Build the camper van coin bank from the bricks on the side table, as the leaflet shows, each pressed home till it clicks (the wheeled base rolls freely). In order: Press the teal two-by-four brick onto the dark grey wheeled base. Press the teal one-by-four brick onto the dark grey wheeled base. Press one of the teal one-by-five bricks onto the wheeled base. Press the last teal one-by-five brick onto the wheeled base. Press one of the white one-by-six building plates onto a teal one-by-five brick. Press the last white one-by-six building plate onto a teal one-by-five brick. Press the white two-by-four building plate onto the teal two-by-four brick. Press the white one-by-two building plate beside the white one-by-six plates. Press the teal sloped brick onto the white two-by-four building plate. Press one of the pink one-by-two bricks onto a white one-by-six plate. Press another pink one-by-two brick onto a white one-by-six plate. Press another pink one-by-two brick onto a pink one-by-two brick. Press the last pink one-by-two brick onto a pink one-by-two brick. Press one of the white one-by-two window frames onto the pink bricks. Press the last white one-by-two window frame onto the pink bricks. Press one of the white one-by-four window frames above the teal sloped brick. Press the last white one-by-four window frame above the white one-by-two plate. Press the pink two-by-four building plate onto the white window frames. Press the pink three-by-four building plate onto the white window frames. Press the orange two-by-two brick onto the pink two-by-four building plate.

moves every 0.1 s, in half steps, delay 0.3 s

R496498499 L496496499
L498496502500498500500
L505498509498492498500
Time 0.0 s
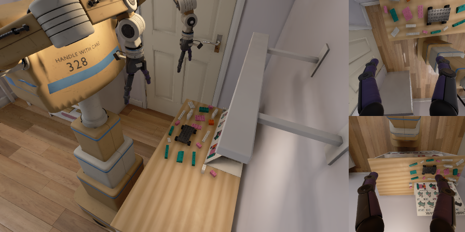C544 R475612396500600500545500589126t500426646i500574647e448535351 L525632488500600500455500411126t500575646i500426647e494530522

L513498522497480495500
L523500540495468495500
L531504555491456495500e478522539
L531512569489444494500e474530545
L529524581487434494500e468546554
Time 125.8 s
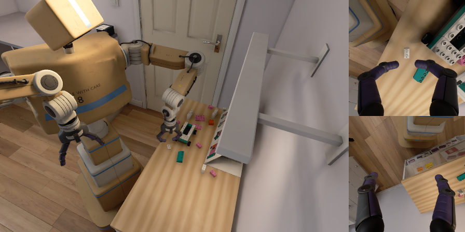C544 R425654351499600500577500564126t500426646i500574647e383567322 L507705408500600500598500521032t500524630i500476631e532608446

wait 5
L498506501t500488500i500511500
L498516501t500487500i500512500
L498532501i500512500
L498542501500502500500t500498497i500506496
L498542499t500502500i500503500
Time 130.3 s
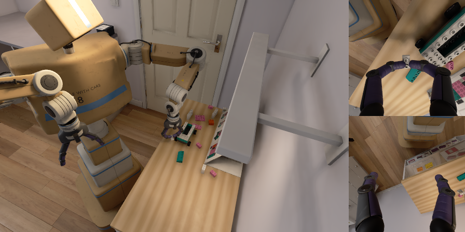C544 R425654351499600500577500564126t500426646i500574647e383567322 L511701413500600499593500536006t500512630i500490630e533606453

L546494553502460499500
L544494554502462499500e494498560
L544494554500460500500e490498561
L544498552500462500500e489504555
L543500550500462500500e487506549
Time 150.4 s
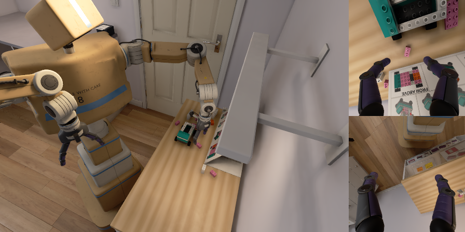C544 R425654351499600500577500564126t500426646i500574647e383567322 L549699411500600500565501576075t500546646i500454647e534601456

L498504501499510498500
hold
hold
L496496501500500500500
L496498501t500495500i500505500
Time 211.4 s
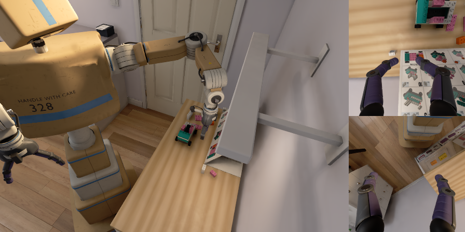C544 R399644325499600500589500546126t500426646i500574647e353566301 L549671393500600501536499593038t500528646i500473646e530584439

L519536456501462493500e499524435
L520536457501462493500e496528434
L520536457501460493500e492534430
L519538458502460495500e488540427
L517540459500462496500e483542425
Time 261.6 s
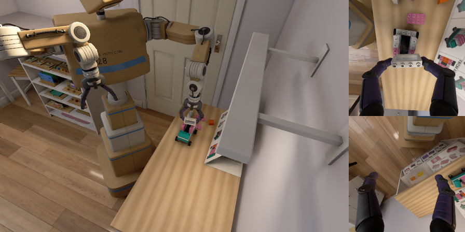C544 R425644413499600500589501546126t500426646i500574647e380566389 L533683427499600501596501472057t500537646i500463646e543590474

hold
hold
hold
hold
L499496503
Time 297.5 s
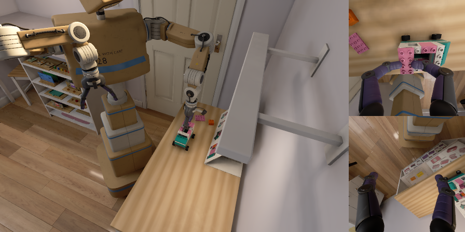C544 R425644413500600500589500546126t500426646i500574647e380566389 L533694431501600500459500409018t500517629i500483629e545596476

L498504505t500495500i500508499
L498494505
L498492505t500495499i500509498
hold
Li500508496
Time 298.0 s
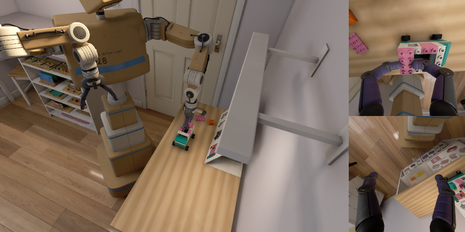C544 R425644413499600500589500546126t500426646i500574647e380567389 L533694431501600500459500409018t500517629i500483629e544597476

Lt500497498i500505497
Lt500498499i500504498
hold
Lt500499499i500502499
Lt500499500i500501500
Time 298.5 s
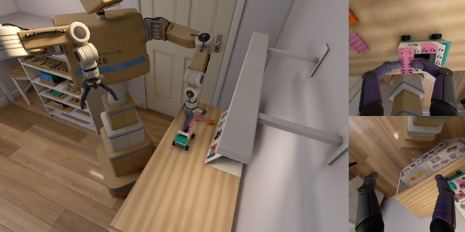C544 R425644413499600500589500546126t500426646i500574647e380566389 L533694431500600500459500409017t500517630i500483630e545597476

Lt500502500i500498500
Lt500505500i500495500
Lt500510501i500490500
Lt500508500i500492500
Li500495500
hold
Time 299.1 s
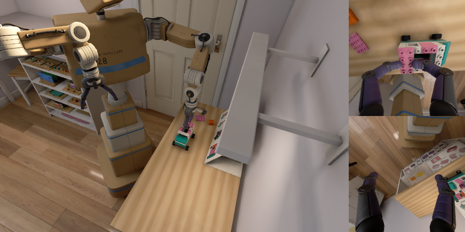C544 R425644413499600500589500546126t500426646i500574647e380566389 L533694431500600500459500409020t500519630i500482631e545597476

hold
hold
L498490501e496488493
L498478501e498484496
L502468508500498500500e506480506
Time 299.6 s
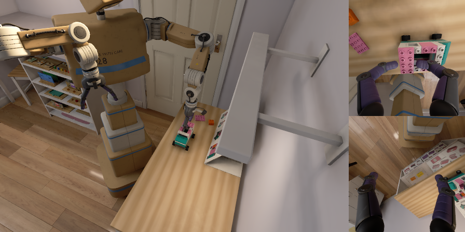C544 R425644413499600500589500546126t500426646i500574647e380566389 L533694431500600500459500409036t500527630i500474631e545597476

L509464520500496500500e513484520
L523478542500492500500e522488538
L536500564500486500500
L548518581501480502500
L552526590501474502500
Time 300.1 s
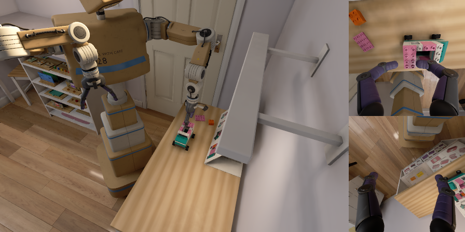C544 R425644413499600500589500546126t500426646i500574647e380566389 L535688434501600500460500408036t500527630i500474631e546592479

L554530594500470500500
L555532595500468500500
L550538585500472500500
L541544569502476499500
L527542547502482499500
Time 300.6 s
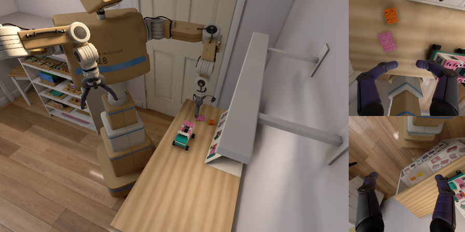C544 R425644413499600500589500546126t500426646i500574647e380566388 L548694456500600500482500402036t500527630i500474631e555595499

L511534521500490500500
L502522508
L496508502499498498500
hold
L498496501
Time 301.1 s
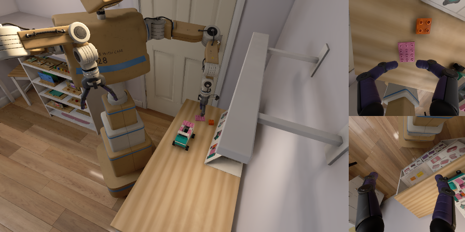C544 R425644413499600500589500546126t500426646i500574647e380566388 L556705469499600501498501400036t500527630i500474631e557601511

hold
hold
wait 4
L496504502
L496514502
L496530502
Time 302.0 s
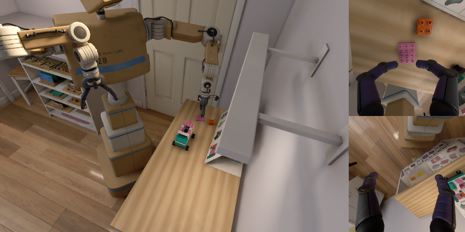C544 R425644413499600500589500546126t500426646i500574647e380566388 L557706469500600500499500400036t500527630i500474631e557601511

L496542500
L497542499
L498532501
L496522502
L496512502
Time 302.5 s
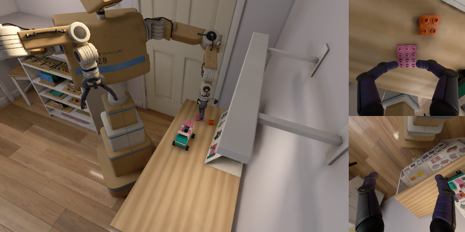C544 R425644413499600500589500546126t500426646i500574647e380566388 L556714469500600500499500400036t500527630i500474631e556605509

hold
hold
hold
Lt500494501i500504501
hold
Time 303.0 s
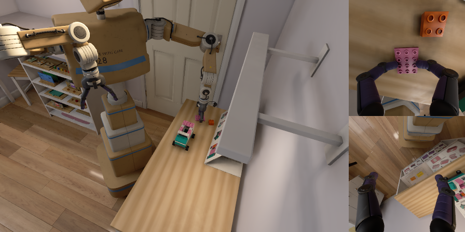C544 R425644413499600500589500546126t500426646i500574647e380566388 L556718469500600500499500400036t500526630i500474630e556608507

Lt500499500
Lt500500499i500502499
Lt500498498i500505498
hold
Lt500496499
Li500505499
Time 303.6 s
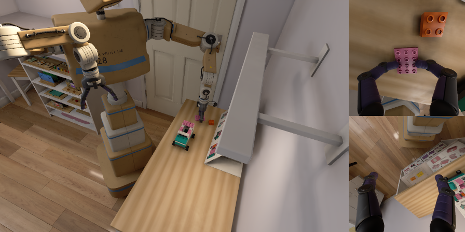C544 R425644413499600500589500546126t500426646i500574647e380566388 L556718469500600500499500400033t500525630i500476630e556608507

L496496502
L496492502
L496486502t500497499i500504499
L498478501t500498499i500503499
L498480501
hold
L498494501
hold
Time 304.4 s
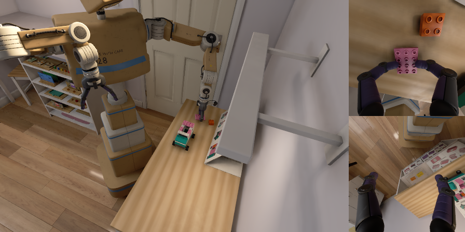C544 R425644413499600500589500546126t500426646i500574647e380566388 L556715469500600500499500400033t500525630i500476631e556607508

hold
L496484502
L496468500
L496446497500502500500
L494428494500504500500
L487424484502506499500
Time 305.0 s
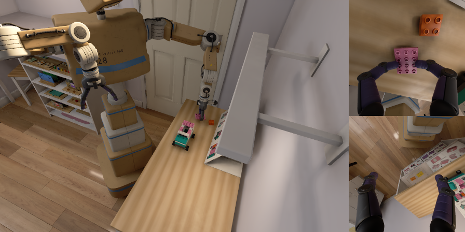C544 R425644413499600500589500546126t500426646i500574647e380566388 L556714469500600500499500400033t500525630i500476631e556606508

L481430472502508499500
L473440458503514501500i500504498
L467450447501516502500
L459464436502520499500t500497499i500505498
L452472422502524499500t500498500i500503499
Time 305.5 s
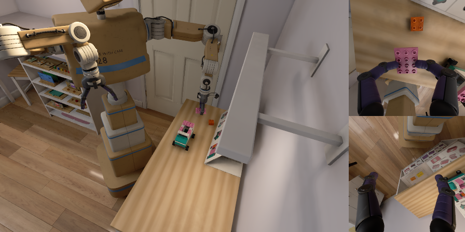C544 R425644413499600500589501546126t500426646i500574647e380566388 L554698465500600500494500400033t500525630i500476631e557598510

Re500502500 L444478412500524500500t500498499e471486402
L440482405500524500500
L439486403500522500500
L439488403500518500500
L447492413500514500500
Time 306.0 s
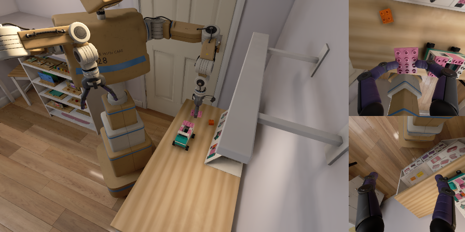C544 R425644413499600500589501546126t500426646i500574647e380566388 L544689447500600501476501403033t500525630i500476630e553594492

L453496425499512498500
L466502448497508499500
L479508473497504499500
L491506491
L497500499
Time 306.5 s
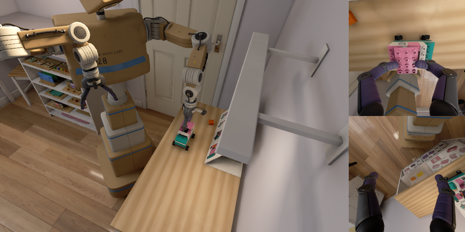C544 R425644413499600500589501546126t500426646i500574647e380566389 L530687422500600502461502408033t500525630i500476630e539594469

hold
hold
hold
hold
hold
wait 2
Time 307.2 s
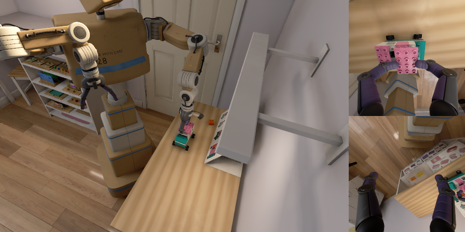C544 R425644413499600500589500546126t500426646i500574647e380566389 L527689418501600501459501409033t500525630i500476630e536595465

L499506503
L500512504
L499514503i500504498
L501510502498500501500
L498508501
L499508503500500500500
L496512502504500498500
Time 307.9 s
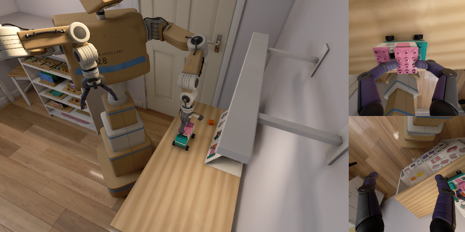C544 R425644413499600500589500546126t500426646i500574647e380566389 L527692418501600501459501409033t500525630i500476630e536596465

L496516502505500497500
L497522504505500497500i500505499
L498528505t500497501
L499528507t500496501i500507500
L500524509503500501500i500508500
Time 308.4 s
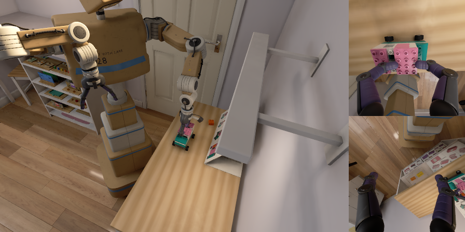C544 R425644413500600500589500546126t500426646i500574647e380566389 L527694418501600502459502409034t500525628i500475629e534598464

L501512511499500503500t500496502i500510500
L500500509496500502500
L499498507496500502500
Lt500495500
L498502505
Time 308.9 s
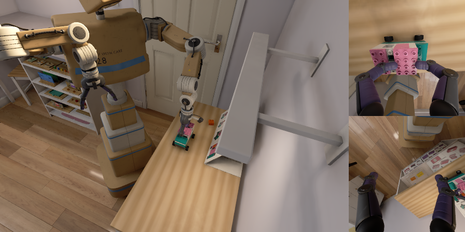C544 R425644412500600500589500546126t500426646i500574647e380567388 L527694418501600501459501409034t500524627i500474628e534599463

hold
hold
L498498505
L498494505
L497490504
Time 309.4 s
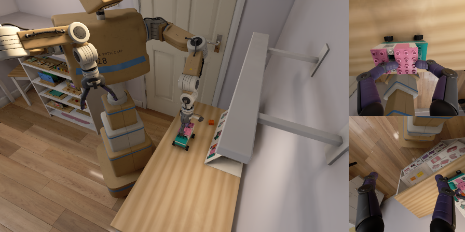C544 R425644413500600500589500546126t500426646i500574647e380566389 L527693418500600500459500409033t500525629i500475629e536598465

L496488502t500496498i500506498
Lt500498499i500503499
Lt500497499
L499496503
hold
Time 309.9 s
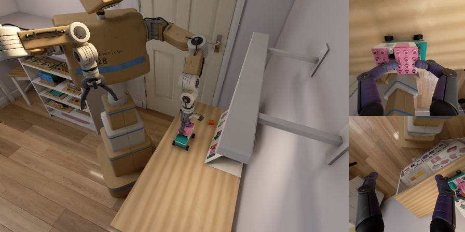C544 R425644413499600500589500546126t500426646i500574647e380566389 L527692418500600500459500409033t500525630i500476630e536597466

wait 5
L496500502
L496502502501500497500
L497504504
L497506504
L498510501504500498500
L498516501505500497500
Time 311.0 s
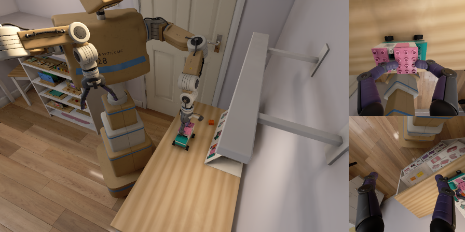C544 R425644413499600500589500546126t500426646i500574647e380566389 L527692419501600501459501409033t500524630i500475630e536597465

L499522503i500505499
L500526504i500507499
L500526504t500497501i500508500
L501518506i500509499
L502506508498500501500t500496501i500510499
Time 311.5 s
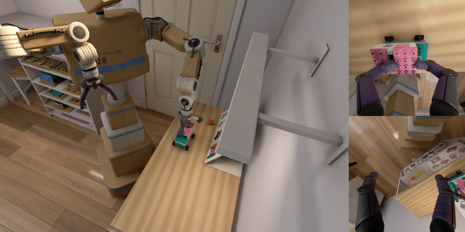C544 R425644413500600500589500546126t500426646i500574647e380566389 L527694418502600503459503409033t500524628i500474629e533599463

L502494508496500502500
L501492506496500502500
Lt500495499
L497496504
Li500507498
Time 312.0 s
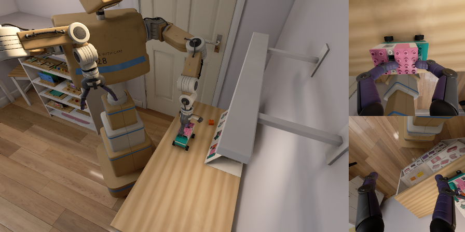C544 R425644412499600500589500546126t500426646i500574647e380567389 L527694418501600501459501409033t500524629i500475630e535599464

Lt500497499i500504499
Lt500498499i500503499
Lt500499500i500501500
Lt500501500i500499500
L498490501
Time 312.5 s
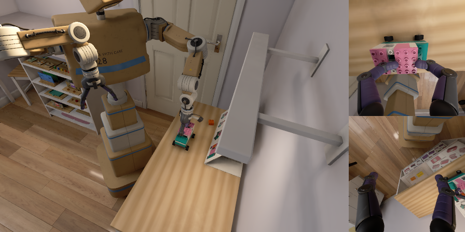C544 R425644413499600500589500546126t500426646i500574647e380566389 L527694419501600501459501409033t500524630i500475630e536598465

L498480501
L499468503t500501500
L497460504
L496464502
L497474504
L499486503
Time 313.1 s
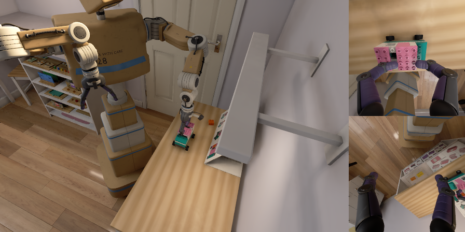C544 R425644413499600500589500546126t500426646i500574647e380566389 L528690419501600500459501409035t500526630i500474630e536596466

hold
hold
hold
hold
hold
hold
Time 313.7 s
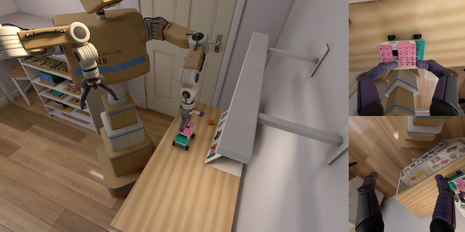C544 R425644413499600500589500546126t500426646i500574647e380566389 L527685419501600501459501409035t500526630i500474630e537593466

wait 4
Lt500505505i500495505
Lt500518514i500481514
Lt500535517i500464517
Lt500540511i500460511
Li500474504
Lt500516499i500484499
hold
hold
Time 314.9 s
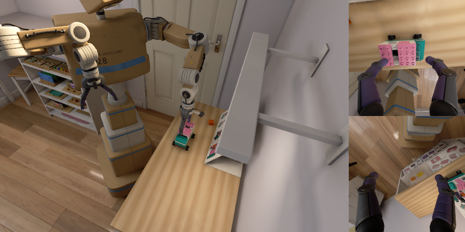C544 R425644413499600500589500546126t500426646i500574647e380566389 L527685419501600501459501409100t500558647i500442648e537593466

L499484503t500497500i500505500
L503474505t500488500i500512500
L513474516500498500500
L528482528500494500500t500490499i500510499
L549502544500490500500t500493499i500511499
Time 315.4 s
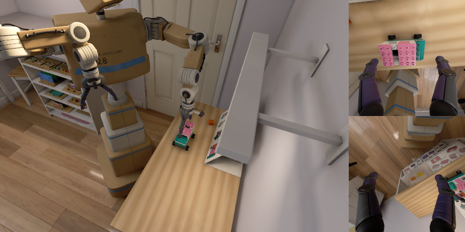C544 R425644413499600500589500546126t500426646i500574647e380566389 L528685419501600501459501409126t500573646i500427647e537593466

L565522558500488500500t500494500i500511500
L575532569500484500500t500495500i500512500
L580534573500480500500t500494500i500513500e539514561
L579532571500478500500t500493500i500512500
L578532570500476500500t500492500i500512500
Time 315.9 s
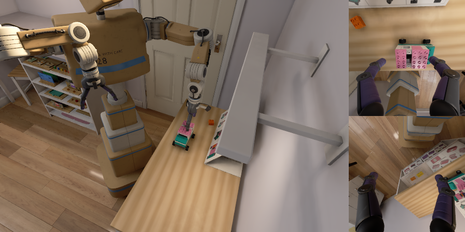C544 R425644413500600500589500546126t500426646i500574647e380566389 L537684427501600500465501406096t500558646i500445646e544592475

L578532570500478500500t500492500i500511500
L579534571500480500500t500492500i500505500
L571534566499484498500t500492500i500505500
L559532555499488498500t500492500
L538526537t500498500i500505500
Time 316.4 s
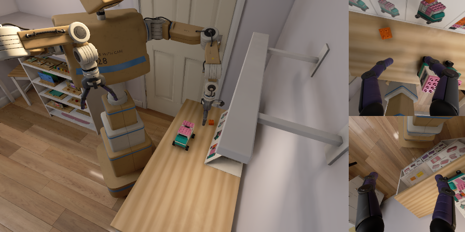C544 R425644413500600500589500546126t500426646i500574647e380566389 L559693446500600501484501401069t500547646i500462647e553596492

L519518519499496498500t500489498i500520495
L507510510t500495500i500501500
Lt500495500
L496496502500500500500i500490502
hold
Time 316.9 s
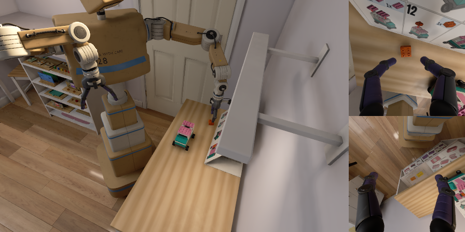C544 R425644413499600500589500546126t500426646i500574647e379567389 L573702458500600500493500400050t500538646i500471646e555601499

hold
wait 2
L496496500
hold
L496496500
hold
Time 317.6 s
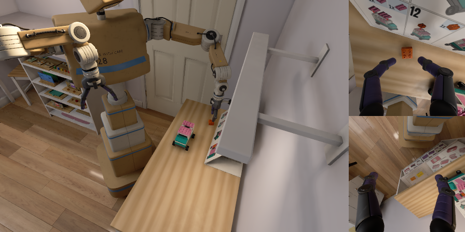C544 R425644413499600500589500546126t500426646i500574647e380567389 L573702458500600500494500400049t500533646i500468646e555601500

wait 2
L496506502
L498518501
L498534501
L498546501
L496540502
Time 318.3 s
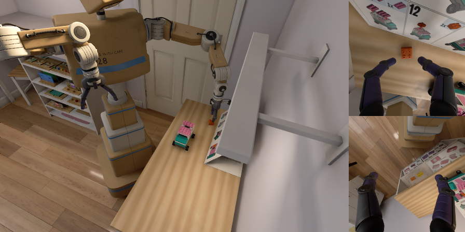C544 R425644413499600500589500546126t500426646i500574647e380567389 L573704458500600500494500400049t500533646i500468646e555602499

L496524502
L496510502499498498500
hold
hold
hold
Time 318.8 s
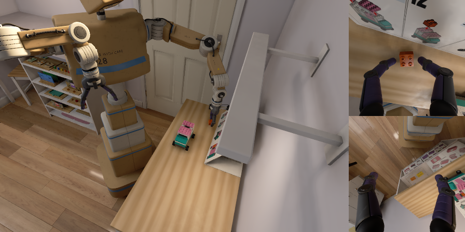C544 R425644413499600500589500546126t500426646i500574647e380567389 L573713458500600500494500400049t500533646i500468646e553608496

Lt500495500i500505500
hold
hold
Lt500495500i500505500
Lt500495500i500505500
hold
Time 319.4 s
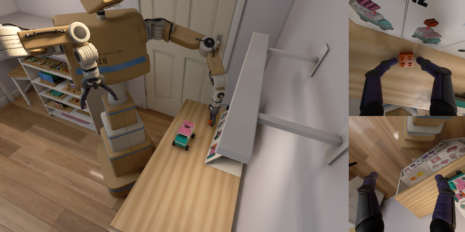C544 R425644413499600500589500546126t500426646i500574647e380567389 L573714458500600500495500400041t500529646i500471646e553608496

Lt500495500i500505500
Lt500495500i500504500
L496494502t500498500i500501500
L496484502t500490497i500516495
L498468501t500480491i500532486
L495444498500502500500t500472485i500542476
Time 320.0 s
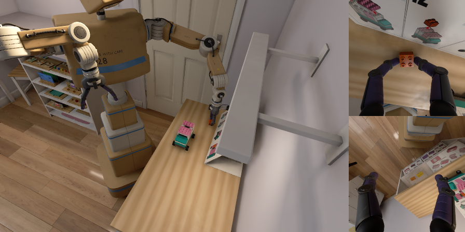C544 R425644413499600500589500546126t500426646i500574647e380567389 L573714458500600500495500400029t500522646i500477647e553608496

L489426497500504500500t500472486i500540477
L478420489500508500500t500472486i500542476
L467422481501512502500
L454436473501516502500e498462483
L442446463501518502500
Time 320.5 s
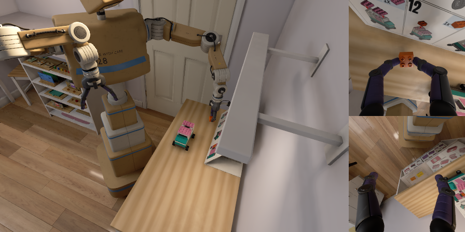C544 R425644413499600500589500546126t500426646i500574647e380567389 L572704457501600500494500400025t500520645i500479646e555602500

L429458456500522500500
L420468452500524500500
L409474444500526500500
L405478440501522502500
L408482442501518502500
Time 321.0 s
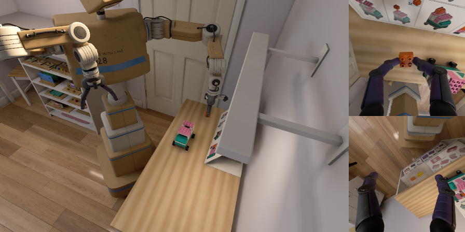C544 R425644413499600500589500546126t500426646i500574647e380566388 L560688449500600499479499402025t500520645i500479646e555593497

L419488450500514500500
L441498466500508500500
L462504479500506500500
L485504492
L495500498
